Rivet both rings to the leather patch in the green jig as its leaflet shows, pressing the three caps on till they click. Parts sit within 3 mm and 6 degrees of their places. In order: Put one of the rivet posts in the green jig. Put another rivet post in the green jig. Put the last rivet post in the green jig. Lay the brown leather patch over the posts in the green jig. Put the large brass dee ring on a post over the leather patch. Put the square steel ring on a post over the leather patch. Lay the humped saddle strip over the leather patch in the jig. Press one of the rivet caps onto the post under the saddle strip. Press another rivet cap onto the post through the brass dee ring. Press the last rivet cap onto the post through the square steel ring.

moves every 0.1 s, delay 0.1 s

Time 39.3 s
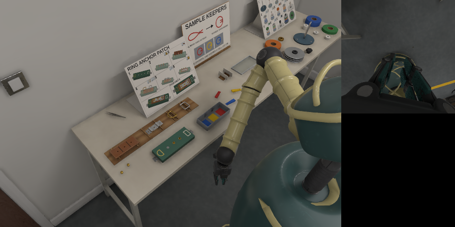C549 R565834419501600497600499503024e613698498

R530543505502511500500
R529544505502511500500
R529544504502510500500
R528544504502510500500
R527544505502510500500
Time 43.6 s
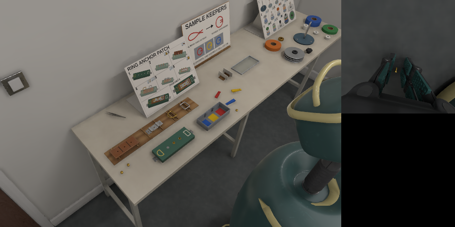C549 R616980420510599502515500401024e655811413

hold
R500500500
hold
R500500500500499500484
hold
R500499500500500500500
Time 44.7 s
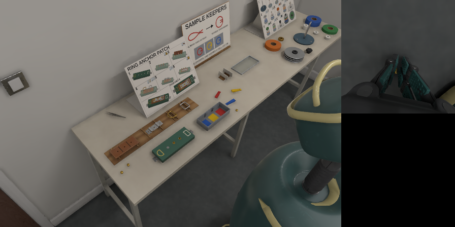C549 R616980420510599502516500401012e654811413

hold
R500500500500500500496
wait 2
R500492501500498500500
R500482502500496500500
R501470505500494500500
R500462508500492500500e535478522
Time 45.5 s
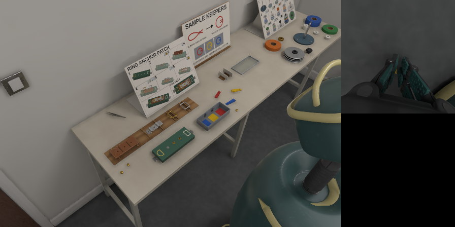C549 R616972421510599503522501402012e662806418

R500463511499489500500
R499469512499485500500
R499472513499483500500
R499471515499482500500
R500468516499482500500
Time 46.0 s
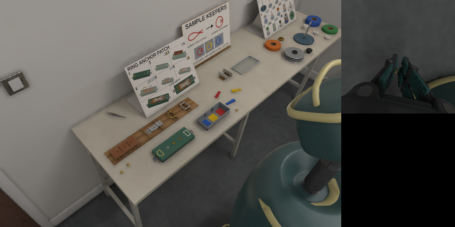C549 R616954428509599505548500412012e674794432

R499466517499482500500e514474526
R499465518498481500500e514473526
R498464519499481500500
R498464518499481500500
R498465517499482501500
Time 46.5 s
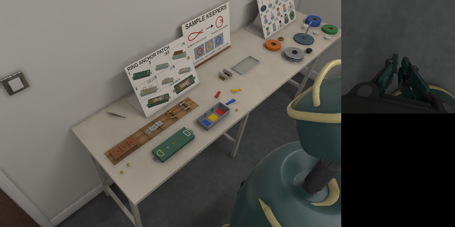C549 R615935438506600507576500435012e681779446

R498464517499482500500
R498464518499481500500
R497464518499481500500
R497464517499482500500e509471517
R497464516499482500500e510471515
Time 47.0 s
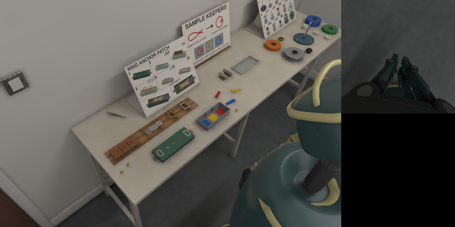C549 R614915448503600508594500465012e686762458

R498465516499482500500e508471516
R497467515499482500500e507472515
R498471513499485500500e507476511
R498479510499489500500
R499486506499493500500
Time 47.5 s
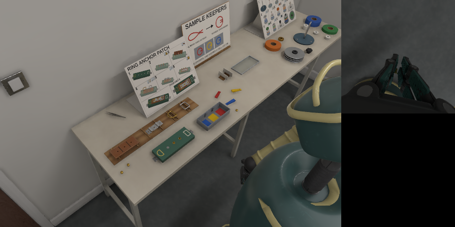C549 R613899455501600507600500494012e690749465

R499493503500496500500
hold
hold
hold
hold
Re494496506
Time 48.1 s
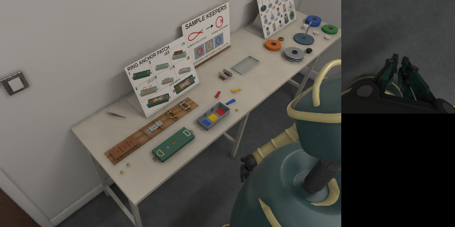C549 R613897456500600507600500497012e690747466

Re489493511
Re489493511
Re489493511
Re489493511
Re489493510
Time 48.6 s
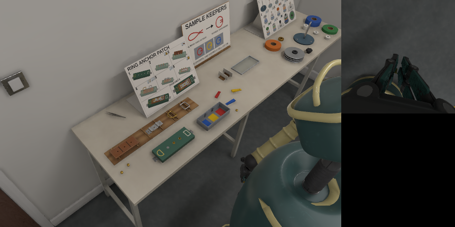C549 R613897455500600507600500497012e684744471

Re488493510
Re487494510
Re487494510
Re487494510
Re486494510
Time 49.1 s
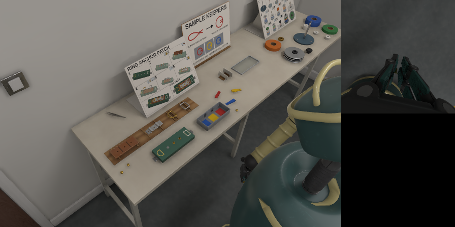C549 R613897456500600507600500498012e677740477

Re485494510
Re484493510
Re484493510
Re485494509
Re483493510
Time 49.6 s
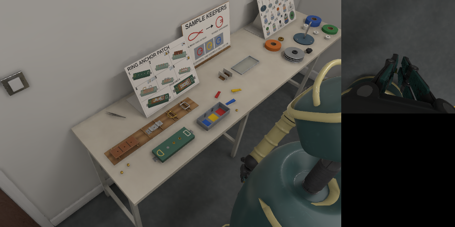C549 R613897456500600507600500498012e669737482

Re481493510
Re481494509
Re487496506
hold
hold
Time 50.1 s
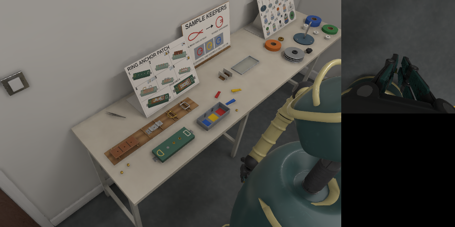C549 R613897456500600507600500497012e662734485

hold
R498492502
R497483504501499500500
R497471507501497500500
R496461511501496500500
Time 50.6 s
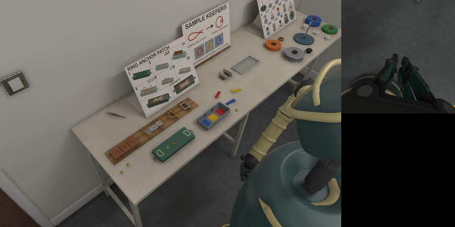C549 R612889458500600508600500500012e665729486

R495454513501495500500
R494451513501495500500e521462501
R494450513501495500500e520463499
R494450514501495500500e524465495
R497450514501495499500e530468490
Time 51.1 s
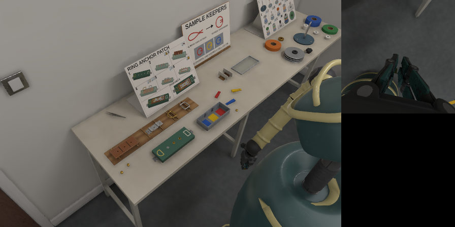C549 R609862465498599510600501510012e678709485

R499450514501495499500e536471485
R501450515501495500500
R503450515501494500500
R506450515503494501500
R509451514506494501500
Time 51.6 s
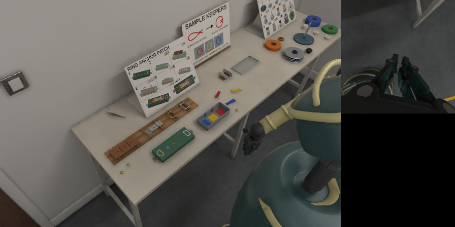C549 R610834473496599513598501520012e703697471

R512454513509493503500
R513458512511493504500e555512442
R514459512512493505500
R516459512512493505500
R518458512512493505500
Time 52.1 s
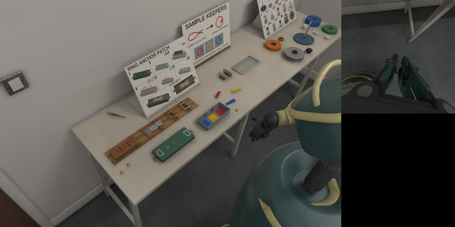C549 R618810480485594530594504534012e732703439

R522456513513492505500
R524455515514492506500
R524455515514492506500
R522456515515491506500
R519459517515491506500
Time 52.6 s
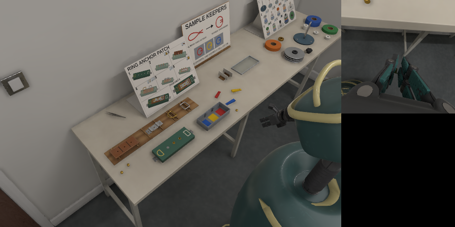C549 R630786488469582548587503549012e748704403

R516462517515491507500e511489456
R511465517515491507500e507490466
R506469519515492508500e505496474
R501472522515493510500e502503483
R494476523515494512500e500514490
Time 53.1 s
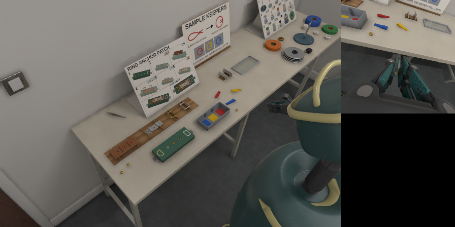C549 R634768498450561561578501563012e752701387

R487483524514495512500
R481489523513495512500
R477495522513495512500
R476499520512496511500
R477501518512495511500
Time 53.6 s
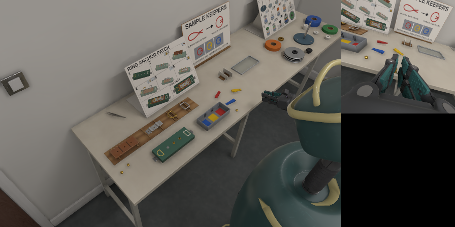C549 R624762510433532567571501570012e748722389

R477504517513495511500
R476509518511496510500
R476513518508497508500
R482520513506498506500
R489526507504500504500
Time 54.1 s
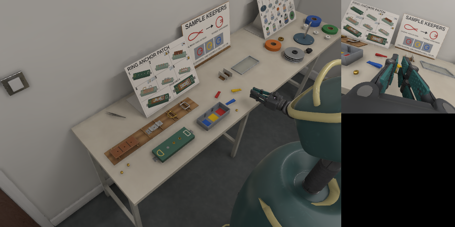C549 R612768519425508566566500575012e738748395

R495523502502500503500e490520500
R497516500501500502500e495508502
R499509500e498502502
hold
hold
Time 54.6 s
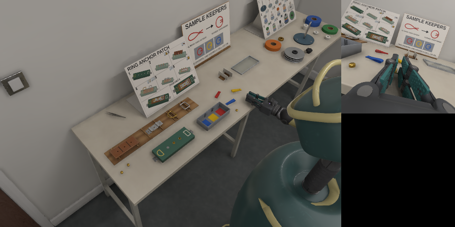C549 R610776520425504567567500575012e735754395

hold
R499500500
R499501500
R500503500
R500504500
R500503500
R500503500
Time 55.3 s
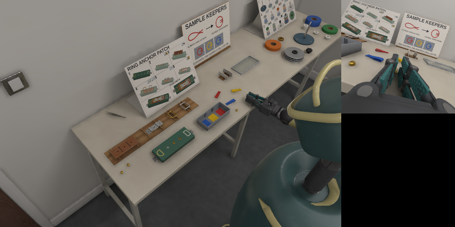C549 R610777520425504567567500575012e734755395

R500504499
R500504499
R500499500
hold
hold
